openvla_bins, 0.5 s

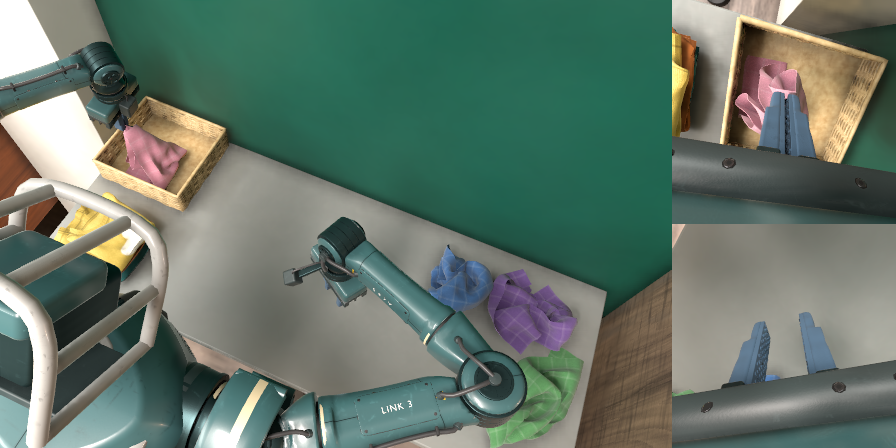R 0 128 1040, -4 48 87, -55 -74 38, 30. L -466 -219 1193, -19 35 92, 39 -83 40, 2. Base. Camera 1911, 5 -48 -88

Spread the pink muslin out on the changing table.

128 128 128 128 128 128 69 143 110 76 125 136 125 0 128 128 128
